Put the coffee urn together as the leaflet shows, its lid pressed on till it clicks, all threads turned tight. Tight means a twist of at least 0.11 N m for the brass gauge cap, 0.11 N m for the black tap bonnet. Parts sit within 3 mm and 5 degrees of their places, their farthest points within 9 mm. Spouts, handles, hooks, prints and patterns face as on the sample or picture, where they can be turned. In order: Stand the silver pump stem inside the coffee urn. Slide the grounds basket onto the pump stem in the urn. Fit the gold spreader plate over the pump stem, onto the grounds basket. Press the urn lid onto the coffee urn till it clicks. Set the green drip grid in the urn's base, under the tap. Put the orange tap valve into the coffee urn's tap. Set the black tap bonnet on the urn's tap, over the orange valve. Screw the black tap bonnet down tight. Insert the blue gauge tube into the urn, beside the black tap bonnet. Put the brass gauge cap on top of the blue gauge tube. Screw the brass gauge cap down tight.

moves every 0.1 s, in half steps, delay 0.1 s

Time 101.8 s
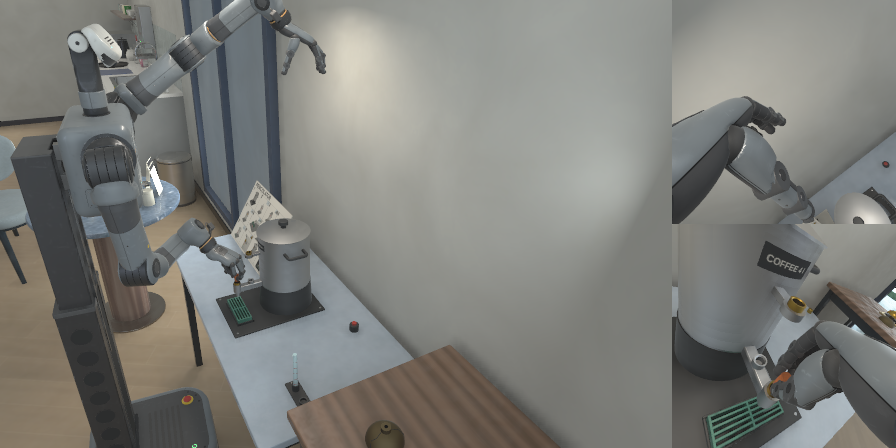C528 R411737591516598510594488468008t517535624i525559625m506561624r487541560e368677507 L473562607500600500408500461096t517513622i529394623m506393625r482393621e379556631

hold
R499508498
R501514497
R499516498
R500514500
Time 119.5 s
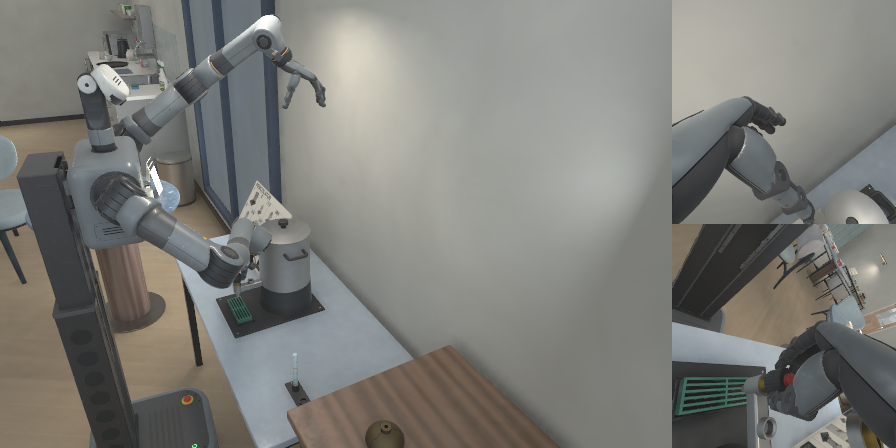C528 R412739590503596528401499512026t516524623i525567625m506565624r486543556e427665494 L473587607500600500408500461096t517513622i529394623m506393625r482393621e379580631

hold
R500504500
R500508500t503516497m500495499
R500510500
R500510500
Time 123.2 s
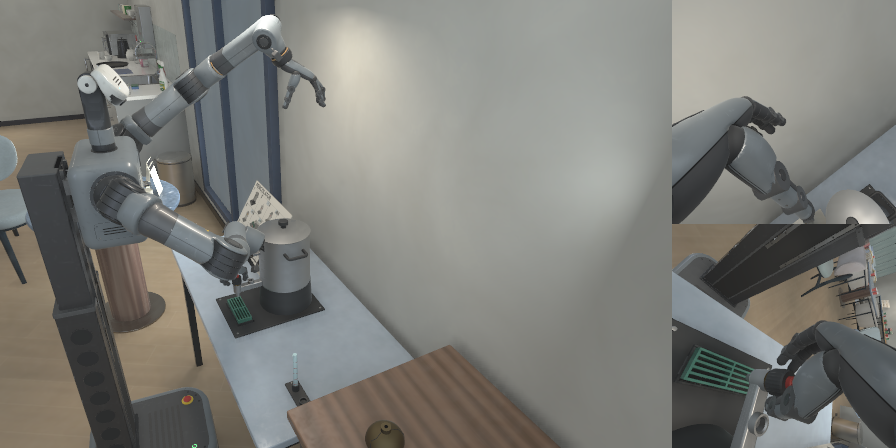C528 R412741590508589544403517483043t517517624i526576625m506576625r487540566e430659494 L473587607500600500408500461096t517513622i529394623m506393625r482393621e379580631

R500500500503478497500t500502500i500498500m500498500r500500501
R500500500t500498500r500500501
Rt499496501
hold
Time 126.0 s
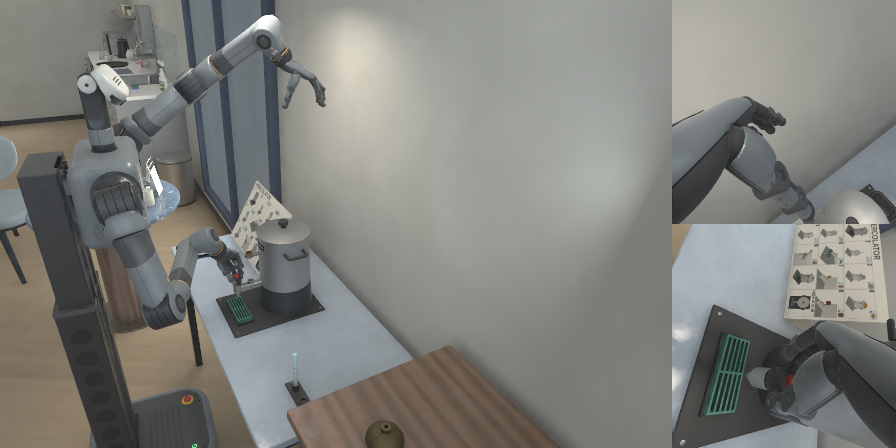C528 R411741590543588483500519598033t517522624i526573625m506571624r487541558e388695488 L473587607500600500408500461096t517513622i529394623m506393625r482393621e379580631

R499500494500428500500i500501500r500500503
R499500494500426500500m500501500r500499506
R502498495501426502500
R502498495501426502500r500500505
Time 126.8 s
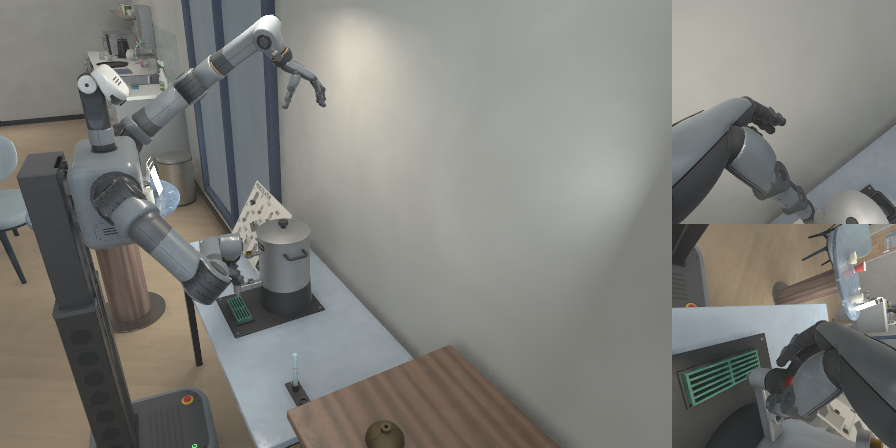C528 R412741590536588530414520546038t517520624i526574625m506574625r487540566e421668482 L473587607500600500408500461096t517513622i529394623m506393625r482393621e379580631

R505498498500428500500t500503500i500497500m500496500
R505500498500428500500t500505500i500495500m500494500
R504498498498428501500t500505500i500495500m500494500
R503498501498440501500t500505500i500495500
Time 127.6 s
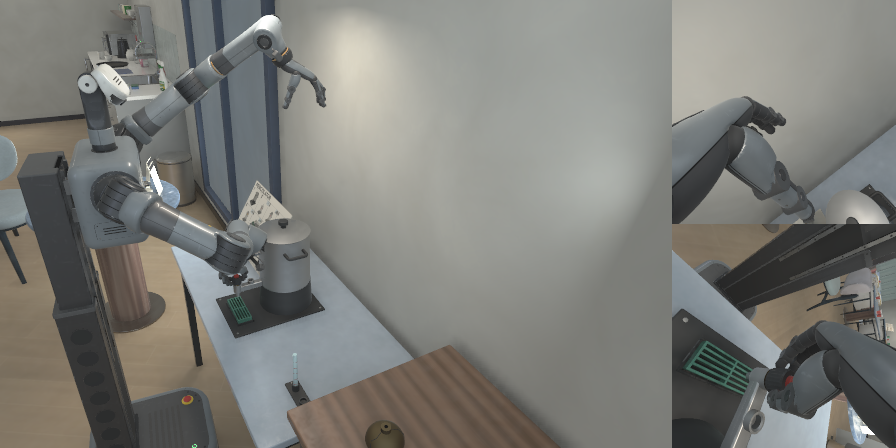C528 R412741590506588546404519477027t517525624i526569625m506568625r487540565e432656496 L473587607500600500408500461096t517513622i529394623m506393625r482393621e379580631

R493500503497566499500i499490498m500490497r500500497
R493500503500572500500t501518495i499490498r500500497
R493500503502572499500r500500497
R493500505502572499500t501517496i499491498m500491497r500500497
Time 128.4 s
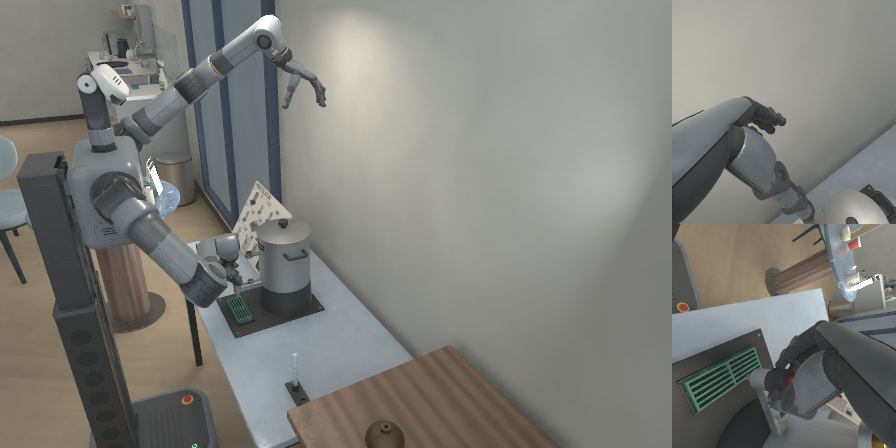C528 R411741590542589519429519568027t517524623i525568624m506567624r487541558e419670481 L473587607500600500408500461096t517513622i529394623m506393625r482393621e379580631

R501500506499574498500t501514497r500501499
R503502507499574498500t501513497r500501499
R503502507499574498500i500495499m500494499r500501499
R505502507499572498500t501512498m500495499
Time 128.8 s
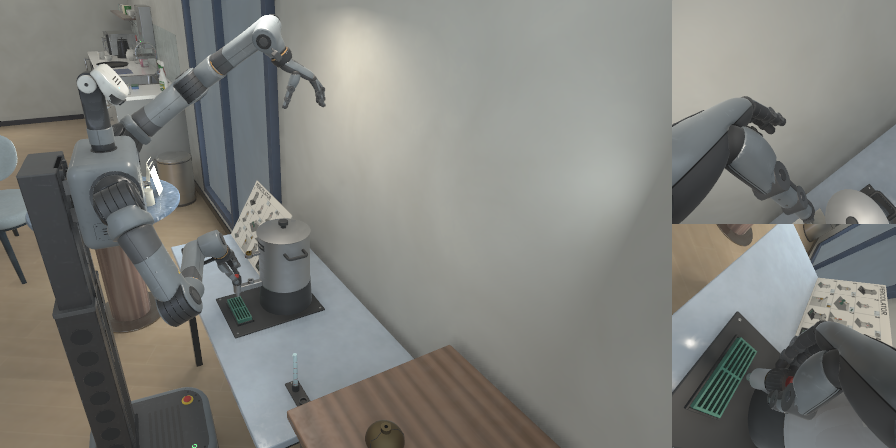C528 R411741590546589495475518595028t517524624i525568625m506568624r487542557e402686482 L472587607500600500408500461096t517513622i529394623m506393625r482393621e379580631

R505502507499570498500t500509498i500496499m500496499
R504502505499558498500t500503500i500499500m500499500
R505502502499542498500t500499500i500501500m500501500
R504502500500522500500t500499500i500501500
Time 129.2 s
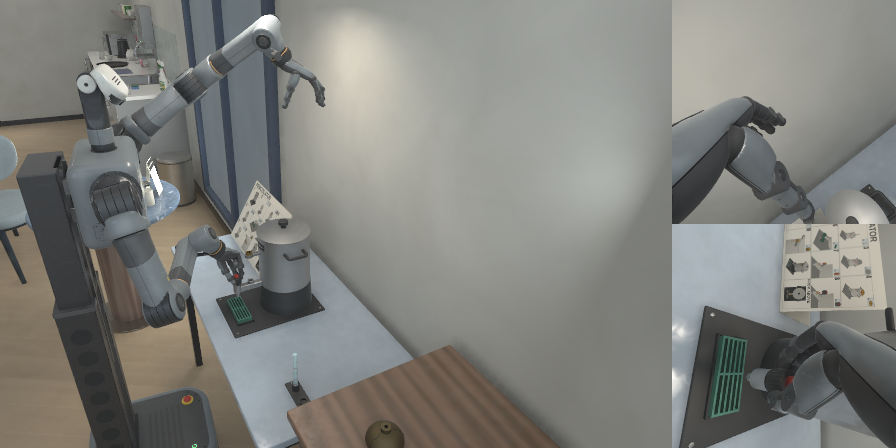C528 R411741591539589475521518596029t517523624i526569625m506568625r486543556e388696490 L472587607500600500408500461096t517513622i529394623m506393625r482393621e379580631

Rt500499500i500502500m500502500
Rt500498500i500502500m500503500
Rt500496500i500504500m500505500r500499502
Rt500497500i500504500r500499505
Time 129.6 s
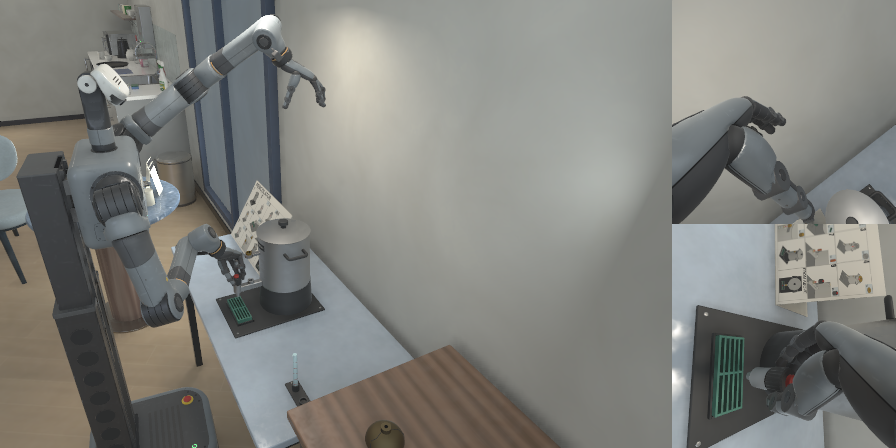C528 R412741591537589473527518595034t517521624i526572625m506571625r486543556e385697492 L473587607500600500408500461096t517513622i529394623m506393625r482393621e379580631

Rt500499500i500502500r500499505
R498498501500494500500r500499505
R499498498500480500500r500499505
R500498496500460500500r500499504
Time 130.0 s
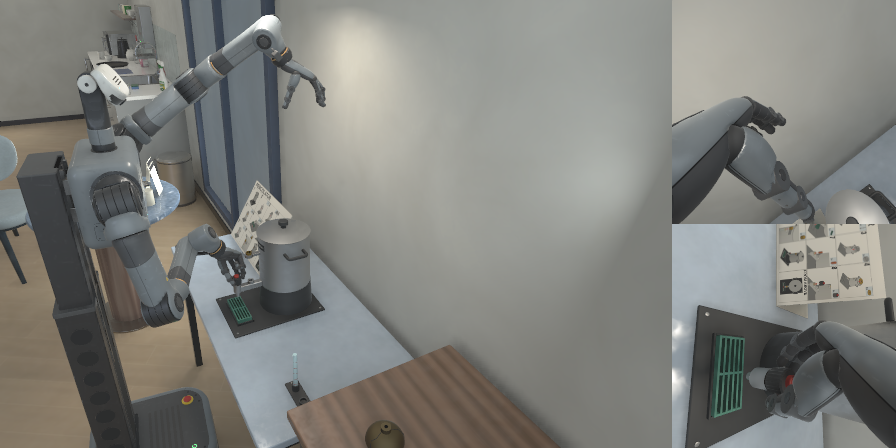C528 R411741591538589474523518596039t517519624i526575625m506574625r487541563e386697492 L473587607500600500408500461096t517513622i529394623m506393625r482393621e379580631

R499498494500442500500r500500503
R497500493500432500500
R498500495500428500500r500500501
R499500494500428500500
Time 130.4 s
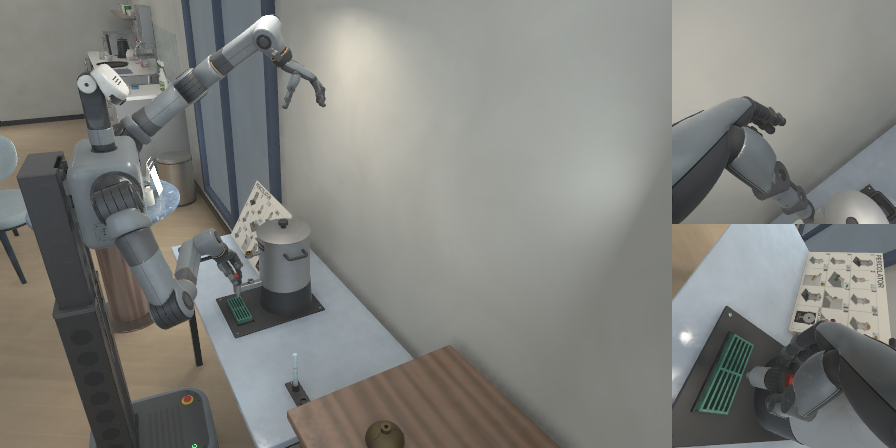C528 R411741590546588492481519596039t517519624i526575625m506574625r487541566e395691484 L473587607500600500408500461096t517513622i529394623m506393625r482393621e379580631

R499500494501428502500
R500500496501428502500
R502500495501426502500
R504500494500426500500
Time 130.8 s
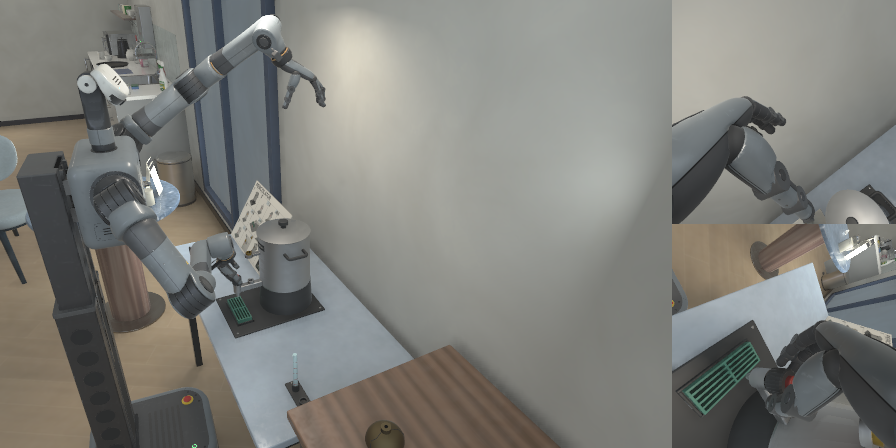C528 R411741590544588516434519573039t517519624i526575625m506574625r487540567e411678480 L473587607500600500408500461096t517513622i529394623m506393625r482393621e379580631

R505500496500428500500
R503500497498428501500
R505500496498428501500e552436549
R505500498498428501500t500506500i499494500m500494500
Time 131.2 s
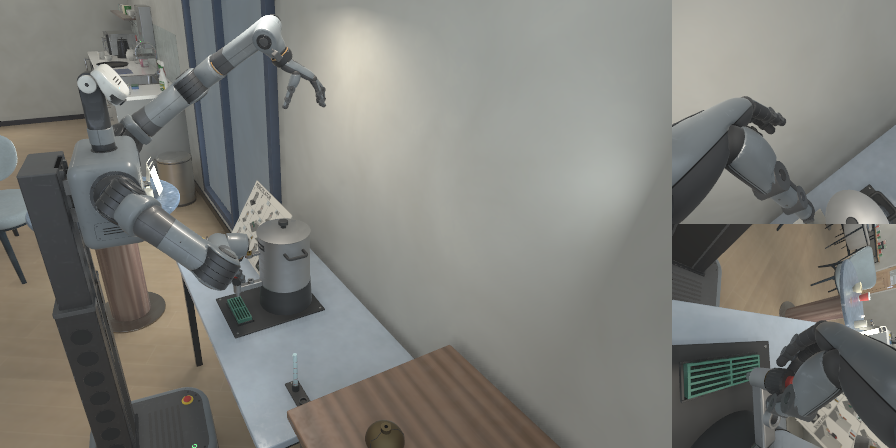C528 R412741590530588536406520529039t517519624i526575625m506574625r487540567e427661486 L473587607500600500408500461096t517513622i529394623m506393625r482393621e379580631

R504500498498428501500
R502498499499432503500t500506500i499494500m500494500
R503498501499446503500t500506499i500497499m500498499
Rt501514496i500494498m500495497r500500497
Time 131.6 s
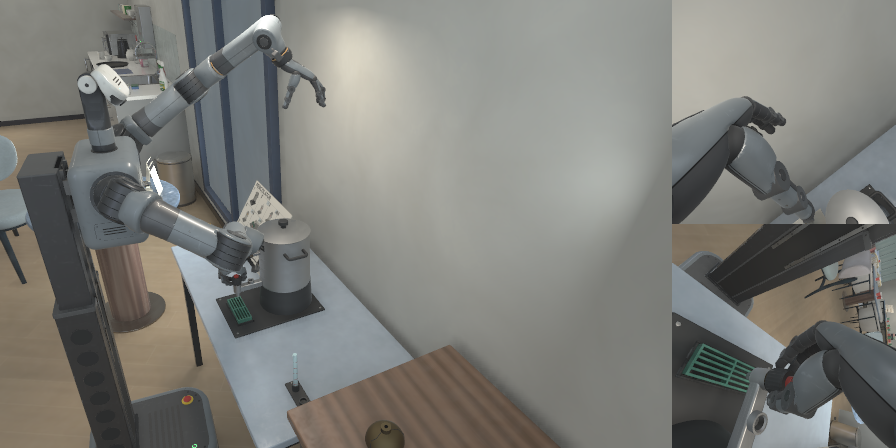C528 R412741590509588546404519481030t517523624i526570625m506568625r487540567e433654495 L473587607500600500408500461096t517513622i529394623m506393625r482393621e379580631

R496500502500504500500t501519495i499492498m500493497
R494500501500534500500t501516496m500494498r500500497
R494500501498556501500t501518495i499489498m500492498r500500497
R492500501498568501500i499490498r500500497
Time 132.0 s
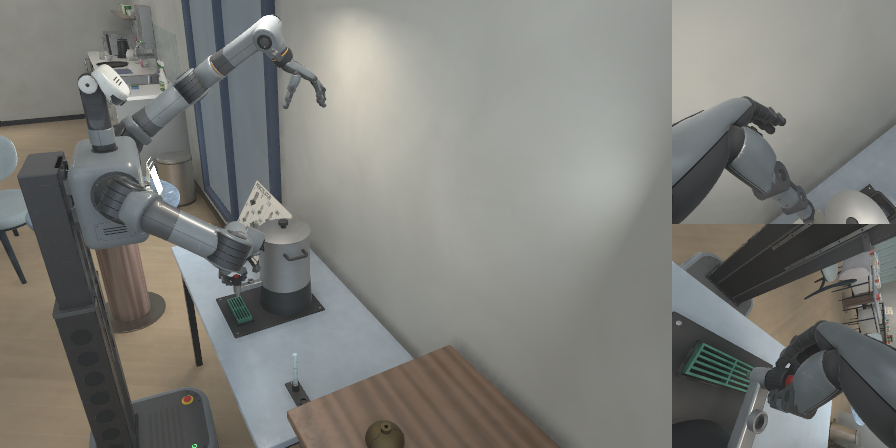C528 R412741590513589545402519490027t517525624i526570625m506568624r487540563e433654496 L473587607500600500408500461096t517513622i529394623m506393625r482393621e379580631

R493500503500572500500t501516496m500493498r500500497
R493500503500572500500t501515496i499492498m500494498r500500497
R493500505500572500500t501514496m500495498
R495500504502574499500t501513497i499493498r500501498
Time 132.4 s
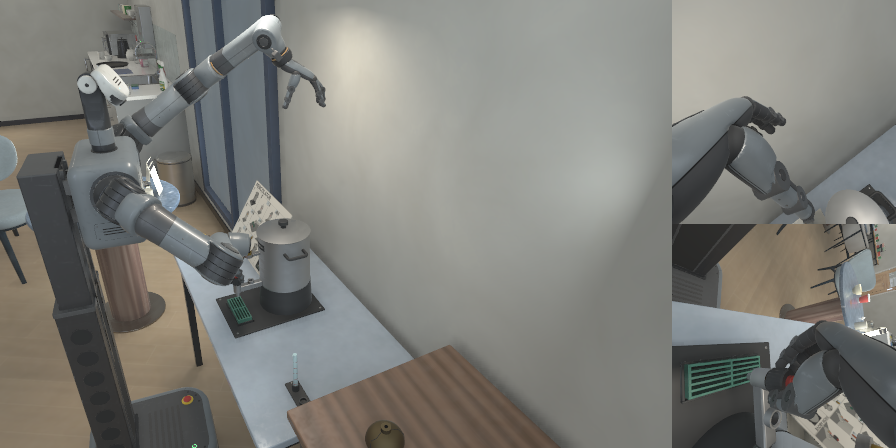C528 R412741590533589532410519540027t517525624i526569625m506567624r487540559e429658487 L473587607500600500408500461096t517513622i529394623m506393625r482393621e379580631

R496498506501574497500t501513497m500496499r500501498
R498498505499572498500
R499500507499572498500t501514497m500495499r500501499
R501500506501574497500
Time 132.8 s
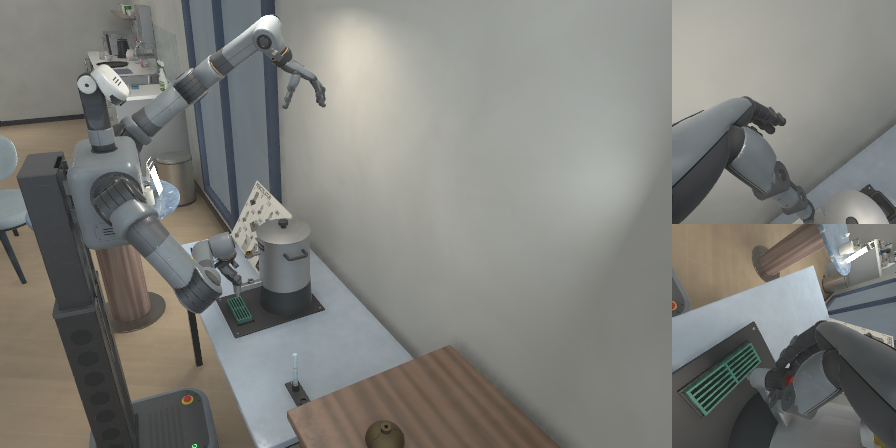C528 R411741590544589511443519580027t517525623i526569625m506568624r487541557e415674481 L473587607500600500408500461096t517513622i529394623m506393625r482393621e379580631

R501498506501574497500
R502500505499574498500
R503500507497574499500
R504500505497566499500t500507498i500496499m500497499
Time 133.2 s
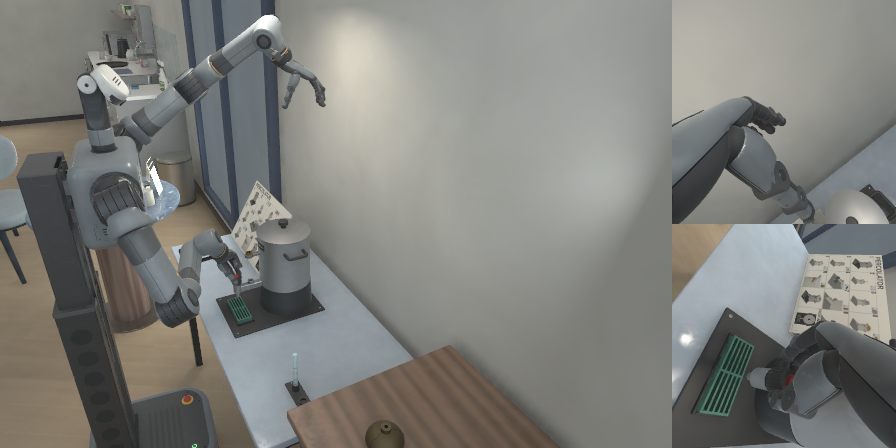C528 R411741590544589486493518598027t517525624i526570624m506568625r487542557e399689484 L472587607500600500408500461096t517513622i529394623m506393625r482393621e379580630

R503500503499552498500t500501500i500499500m500499500
R503500501499528498500t500499500i500501500m500501500
R502500499499496498500t500499500i500501500m500502500
R500500496500464500500t500498500i500502500m500503500
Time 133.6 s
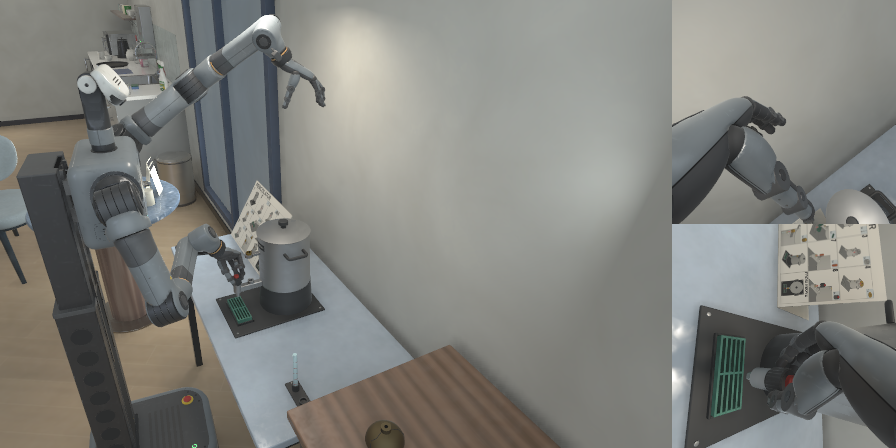C528 R411741591539588474521519596031t517523624i526571625m506569625r487542557e390695491 L472587607500600500408500461096t517513622i529394623m506393625r482393621e379580631

R499500494500442500500t499498500i500503500m500503500
R498500495500430500500t499496500i500504500m500503500
R498500495500426500500t500497500
R498500495501426502500i500501500m500502500r500499504
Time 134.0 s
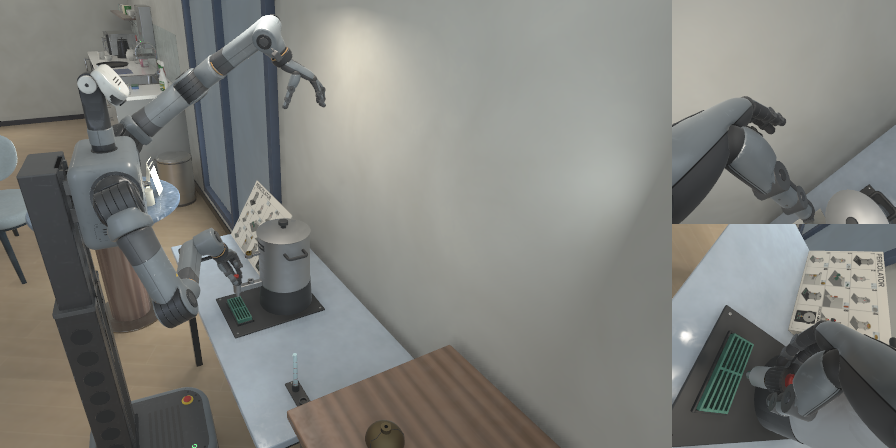C528 R412741590546588491481519596037t516520624i526575625m506572625r487542557e398690485 L473587607500600500408500461096t517513622i529394623m506393625r482393621e379580631

R498500495501426502500i500499500r500499505
R499500494501426502500r500499505
R501500493501426502500r500499505
R502500495501428502500r500499505
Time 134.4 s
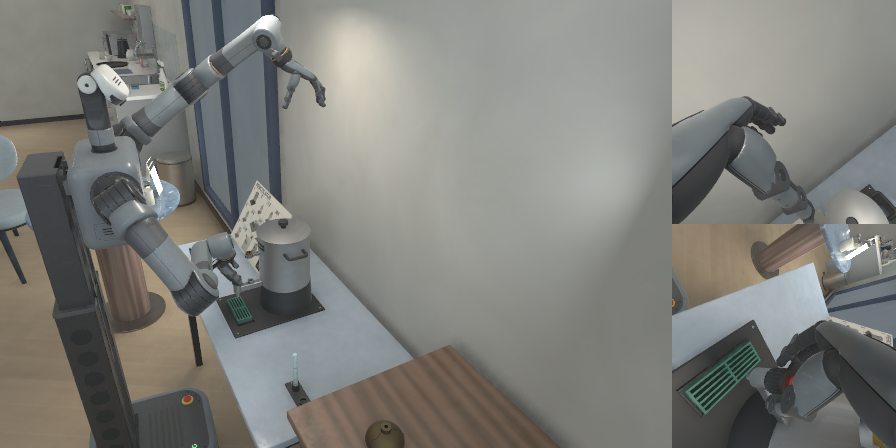C528 R411741590544588516434519573039t517519624i526574625m506574625r487541562e413676480 L473587607500600500408500461096t517513622i529394623m506393625r482393621e379580631

R503500497501428502500
R505500496498426501500
R507500495498426501500
R505500496498428501500t500506500i500495500m500495500
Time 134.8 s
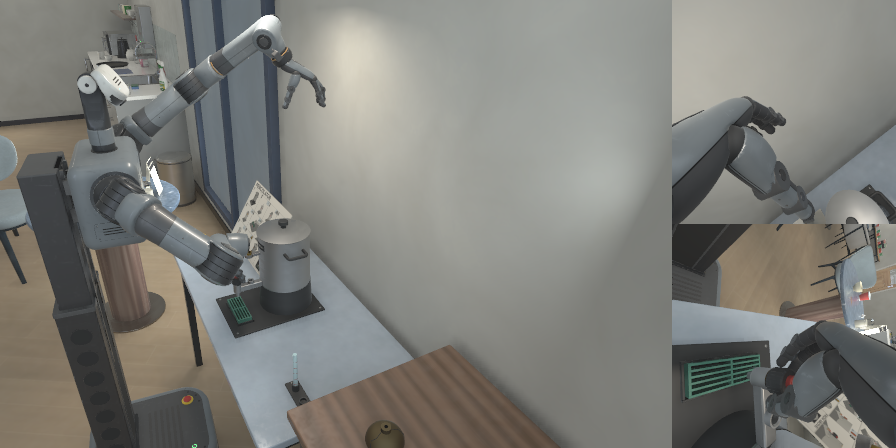C528 R412741590530588536406520529039t517519624i526574625m506574625r487540566e429658487 L473587607500600500408500461096t517513622i529394623m506393625r482393621e379580631

R503500497501428502500
R502498499501432502500t500505500i500495500m500495500
R502498499499446503500t500504499i500498499m500498499
R500498500498464501500t501515496i499493498m500494497r500500498
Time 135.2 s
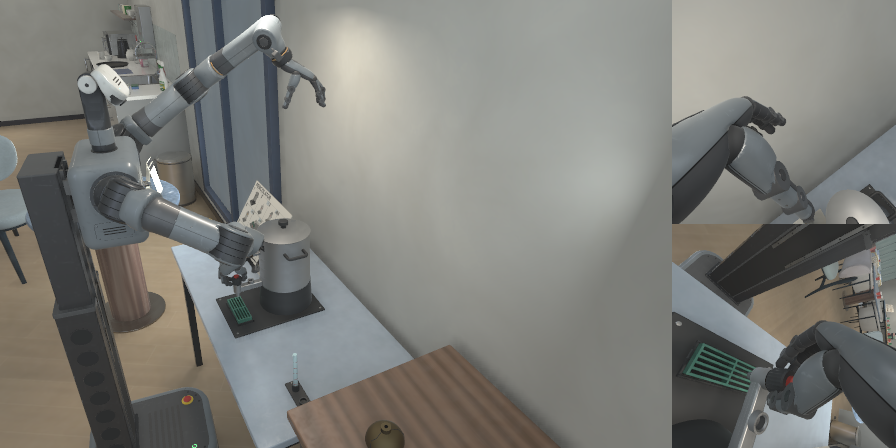C528 R412741590509588546404520481031t517523624i526571625m506569625r487540567e434651497 L473587607500600500408500461096t517513622i529394623m506393625r482393621e379580631

Rt502525492i499489497m500490496r500500497
R496498502500496500500t502526492i499488497m500490496r500500497
Ri499487497m500489496r500500497
Rr500500497
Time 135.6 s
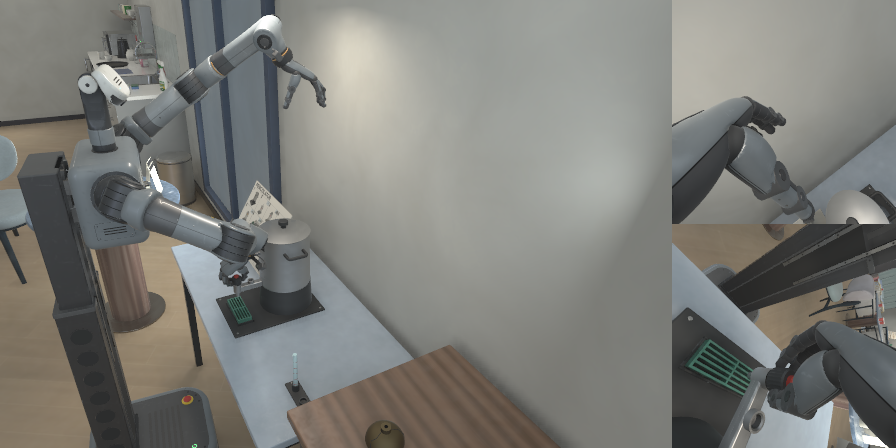C528 R412741590504589546406519470027t518526623i526569624m506568624r487540563e434651500 L473587607500600500408500461096t517513622i529394623m506393625r482393621e379580631

R496498500500506500500t501522493i499489497m500490497r500500497
R495498502500520500500t501521494i499490498m500492498r500500497
R495498502500538500500t501519495i499491498
R495498502500558500500t500518495i499492498m500493498r500501498
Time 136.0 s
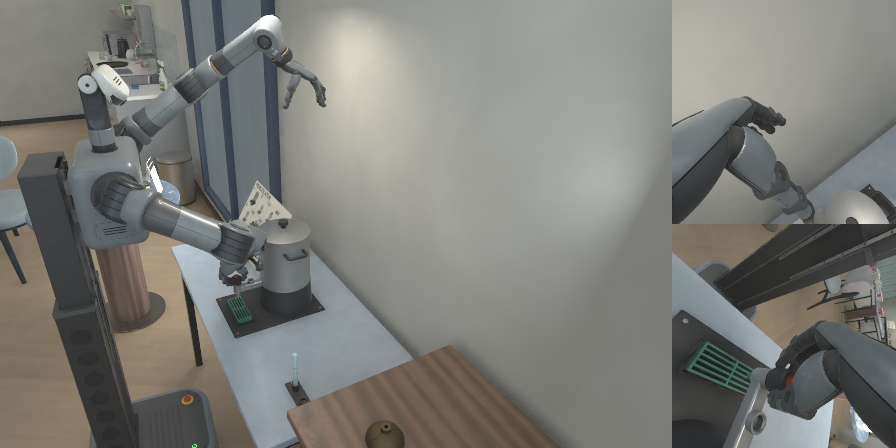C528 R412741590510589545403519484027t517525623i526569624m506568624r487540559e434651498 L473587607500600500408500461096t517513622i529394623m506393625r482393621e379580631

R493500503500570500500t500516496m500493498r500501498
R493500503502572499500t500515496i500493498m500494498
R493498505502572499500t501514497r500501499
R494498507500572500500i500494499
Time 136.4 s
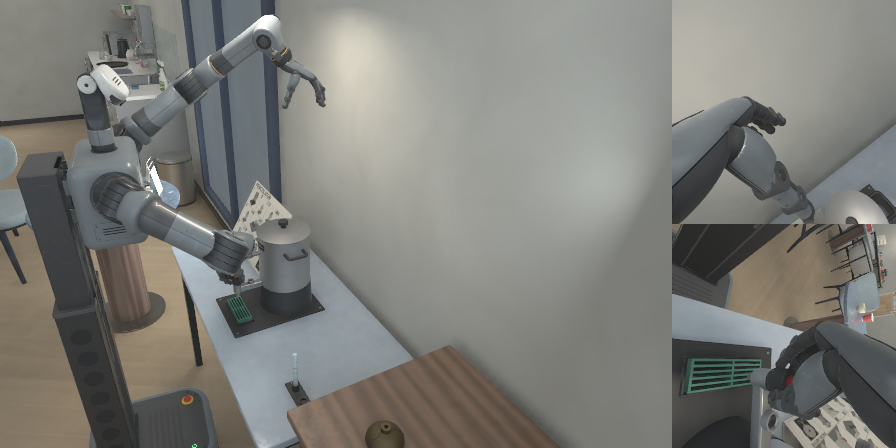C528 R412741590529589536406519528027t517525623i526569624m506568624r487541557e432653491 L473587606500600500408500461096t517513622i529394623m506393625r482393621e379580631

R496498506500574500500r500501499e438586453
R497498508502574499500
R499500507501574497500
R499500507501572497500t500514496m500495498r500501500
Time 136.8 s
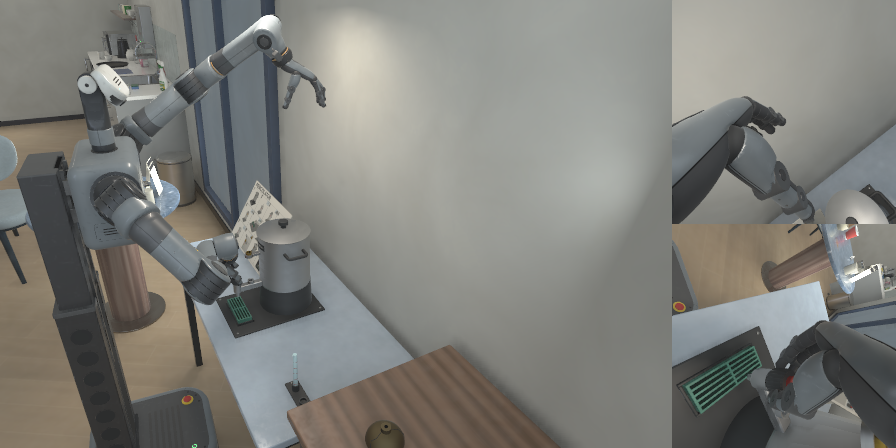C528 R411741590543589516433519572028t517525624i526569624m506568624r486542556e421669482 L473587606500600500408500461096t517513622i529394623m506393625r482393621e379580631

R501500508499572498500
R503500507499574498500t500513497
R503500507499574498500t501515496
R505500507499574498500t501516496i500492498m500494498
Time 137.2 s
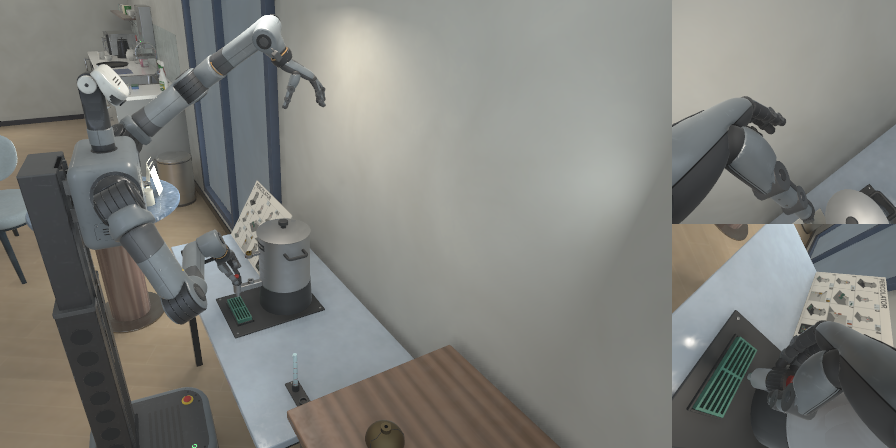C528 R411741590545589493480518596028t517525623i526569624m506568624r486543557e405685483 L473587607500600500408500461096t517513622i529394623m506393625r482393621e379580631

R505500507499568498500t500509498i500496499m500496499
R506500504499552498500t500501500i500499500m500499500
R505500502499526498500t500499500i500501500m500501500
R504500498499494498500t500499500i500502500m500502500
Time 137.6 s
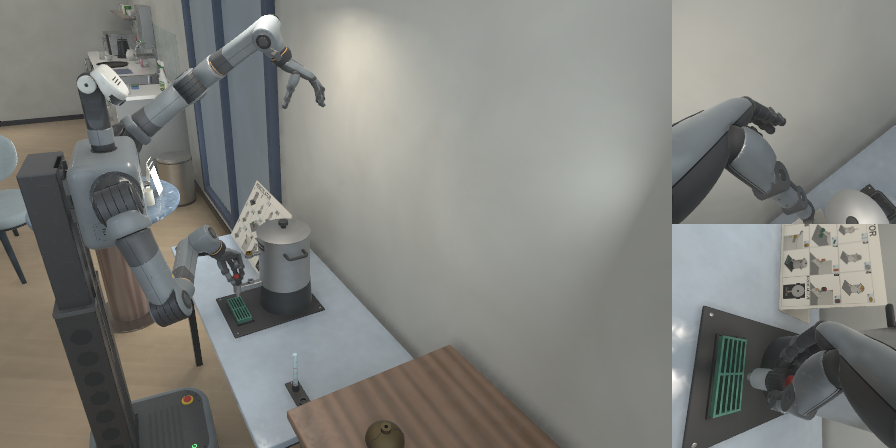C528 R411741591538589474522518596030t517523624i526570625m506568624r486543557e392695490 L472587607500600500408500461096t517513622i529394623m506393625r482393621e379580631

R500500496500466500500t499499500i500503500m500503500
R498500495500442500500t499498500i500503500m500503500
R497502493498430501500t499497500i500503500m500503500e565450460
R499500494500428500500i500501500r500499502e572440466
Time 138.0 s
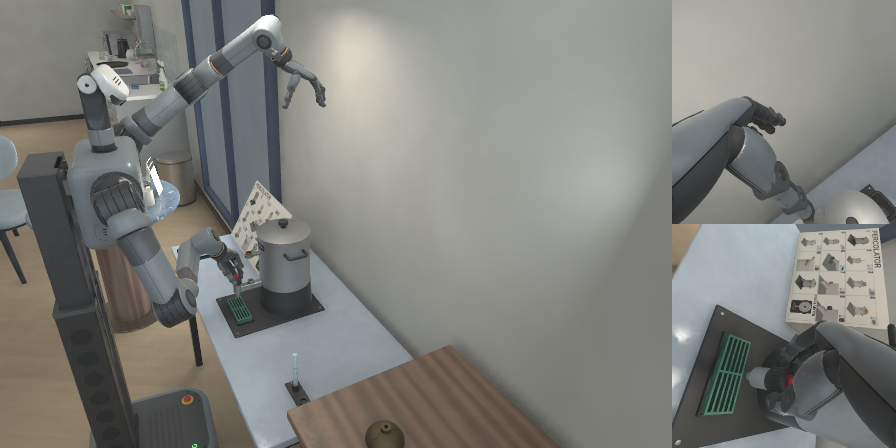C528 R412741591544588486494518598035t517521624i526573625m506572624r486543557e396691487 L473587607500600500408500461096t517513622i529394623m506393625r482393621e379580631

R499500494500426500500t500499500r500499505
R498500495500426500500m500501500r500499505
R499500494501426502500r500499505
R501500493499426503500r500499505
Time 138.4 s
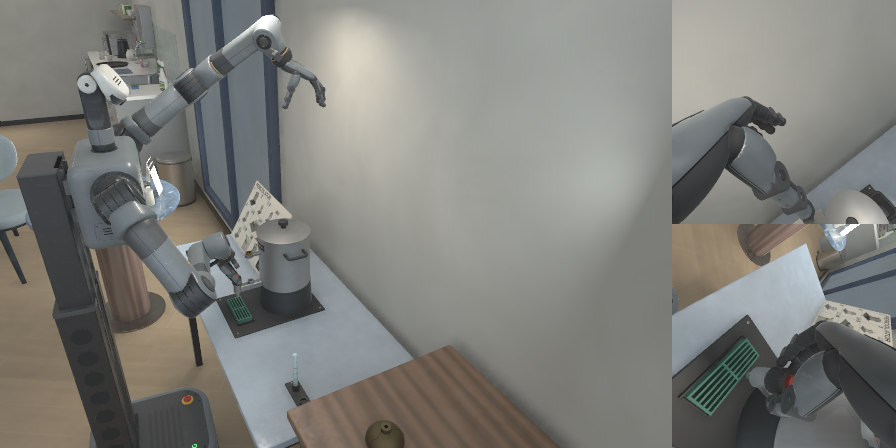C528 R411741590545588513440519577038t517519624i526574625m506574624r487542562e416674481 L473587607500600500408500461096t517513622i529394623m506393625r482393621e379580631

R503500492499426503500r500499504
R504500494501428502500
R505500496500428500500
R505500496498428501500e548426560
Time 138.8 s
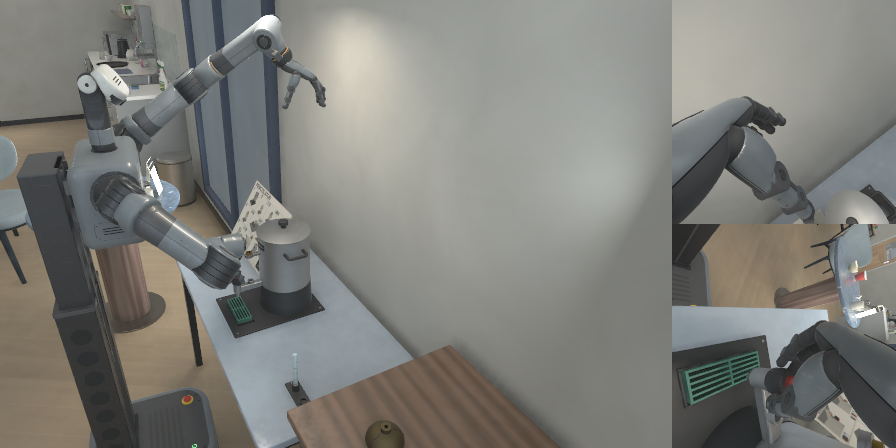C528 R412741590534588532411519542038t517520624i526573625m506574624r487541566e427660485 L473587607500600500408500461096t517513622i529394623m506393625r482393621e379580631

R505500496498426501500t500506500i500496500m500496500r500500501
R505500496498426501500
R502498499499432503500t500505500i500495500m500496500
R502498499499446503500t500501500i500499500m500501500
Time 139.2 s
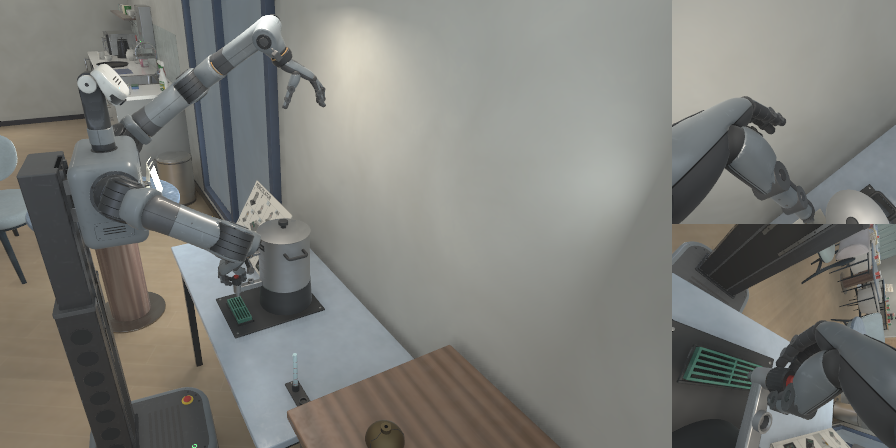C528 R412741590514588545402520491031t517524624i526571625m506570624r487541567e435648497 L473587607500600500408500461096t517513622i529394623m506393625r482393621e379580631

R500498500501472502500t501511497i500495499m500496499r500500499
R496498502500504500500t502523493i499490497m500491497r500500497
R494500501498534501500t502528490i499487496m500488496
R494500501498556501500t501525492m500490497r500500497
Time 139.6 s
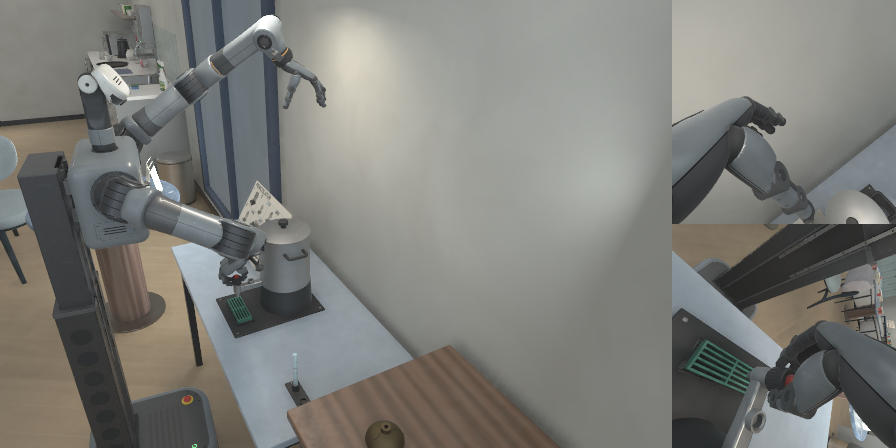C528 R412741590508589546404519480027t518526623i526570624m506568624r487541565e435649500 L473587607500600500408500461096t517513622i529394623m506393625r482393621e379580631

R492500501500570500500i499487497r500500497
R492500501500574500500t502523493r500500497
R493500503500572500500t502519495i499490498m500492498r500500497
R492500506500572500500r500500497
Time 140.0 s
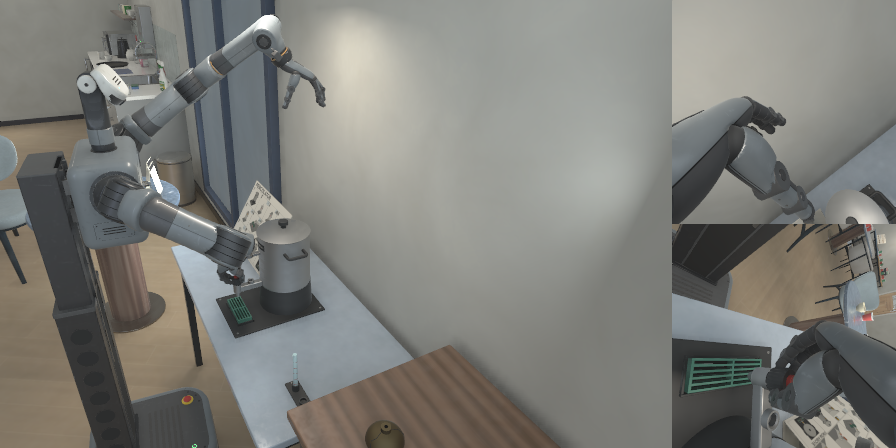C528 R412741590529589536406519528026t516526623i526569624m506568624r487541561e434650493 L473587607500600500408500461096t517513622i529394623m506393625r482393621e379580631

R493500505502572499500t502518495i499491498m500493498
R494500507502572499500t502517495i499492498m500495498r500501497
R496500506501574497500t502516496i500493499
R499500507501574497500t501515496m500496499
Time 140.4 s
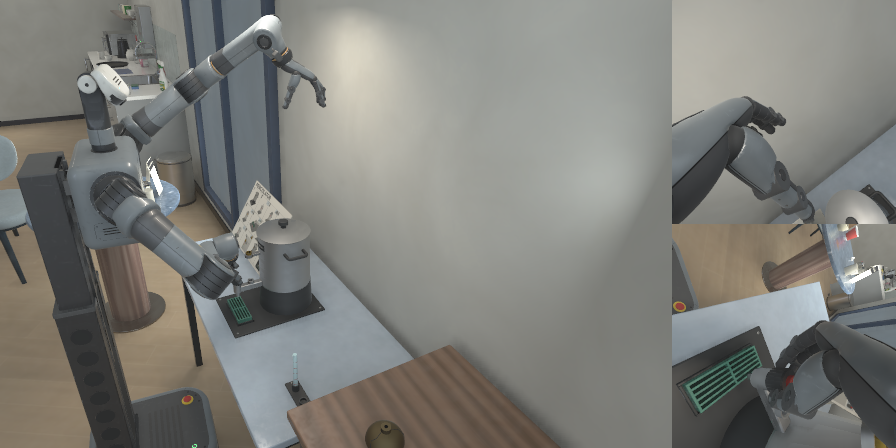C528 R411741590543589516433519572027t516525623i526569624m506568624r487541558e423666483 L473587606500600500408500461096t517513622i529394623m506393625r482393621e379580631

R499500507499574498500r500501499
R501500506499574498500
R503500507499574498500
R503500507499574498500t501514496i500493498
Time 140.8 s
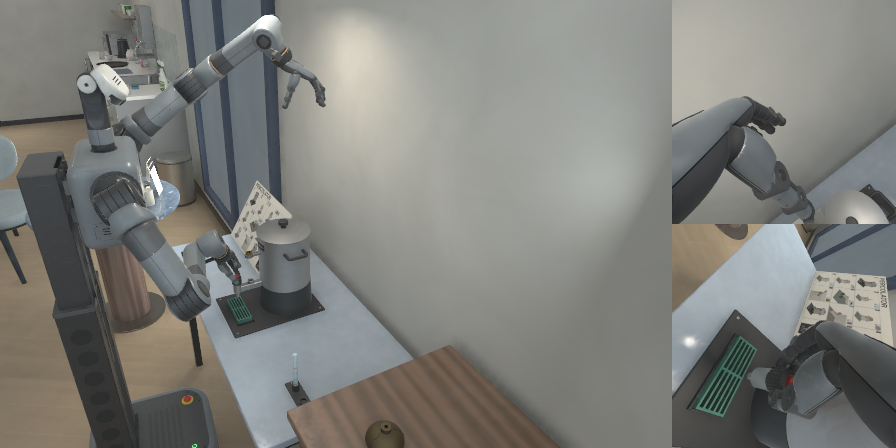C528 R411741590545589492480519596027t516526623i526570625m506568624r486542556e407683483 L473587607500600500408500461096t517513622i529394623m506393625r482393621e379580631

R504502505499566498500t501508498i500496499m500497499
R504502505499552498500t500501500i500499500m500499500
R503500503497534499500t500499500i500501500m500501500
R503500501497516499500t500499500i500502500m500502500
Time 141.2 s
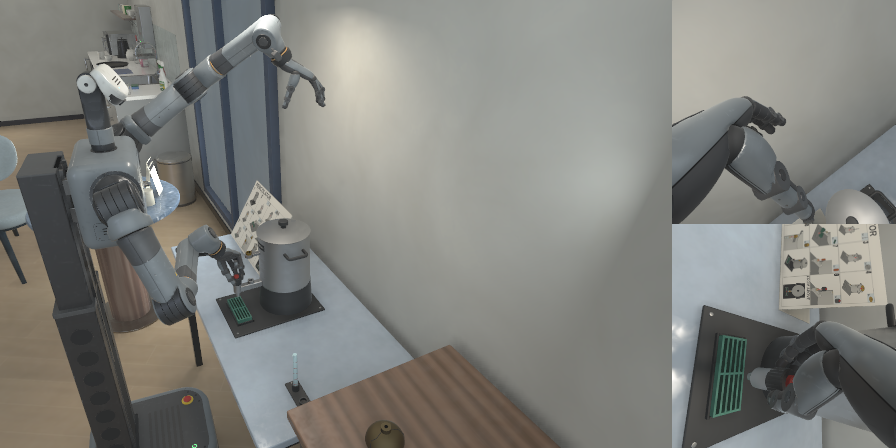C528 R411741591538589474523518596029t517524624i526570625m506568624r486543556e395693490 L472587607500600500408500461096t517513622i529394623m506393625r482393621e379580631

R502502499500504500500t500499500i500503500m500503500
Rt500498500i500503500m500503500
Rt499497500i500503500m500503500
Rt500497500r500499501
